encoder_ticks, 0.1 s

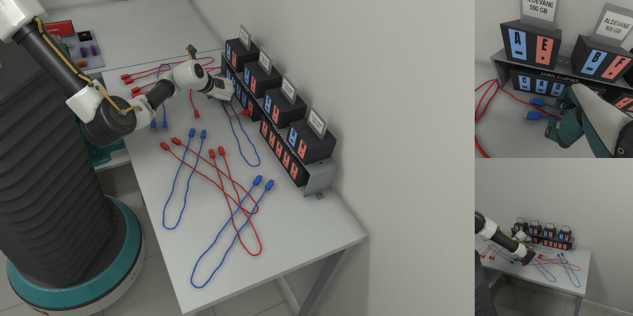R joints -15 42 94 8 -44 86, 416 -506 30, 36 19 -91, 54 -84 3, 8, tips 17 30 106, 18 63 108, 7 43 74, -10 40 66, -21 39 59. Torso joints 452. Base. Camera -501 -871 825, 64 20 -75, 36 -93 6
1879,2529,3122,2134,1550,3024,8,17,30,106,18,63,108,7,43,74,-10,40,66,-21,39,59,452,0,0,2048

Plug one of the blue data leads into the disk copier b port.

1884,2527,3116,2147,1561,2998,8,17,30,106,18,62,107,7,43,74,-10,40,66,-21,39,59,452,0,0,2048
